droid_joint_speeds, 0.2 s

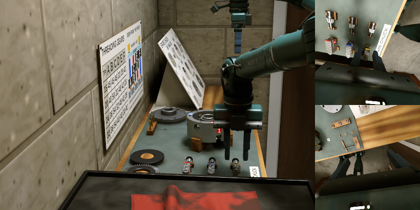R joints 129 73 -113 114 106 -98 41, 378 -341 245, -1 0 -100, -1 -100 0, 110. L joints 108 53 -122 120 90 -70 -25, 384 225 81, 0 0 -100, -100 -1 0, 32. Torso joints 427. Base. Camera 406 1196 505, 16 -94 -30, -99 -16 -3

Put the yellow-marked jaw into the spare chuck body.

[0.00, 0.00, 0.00, 0.00, 0.00, 0.00, 0.00, 0.00, -0.14, -0.03, -0.04, -0.04, -0.13, 0.10, 0.03, 0.77, 0.000, 0.000, 0.000, 0.00]
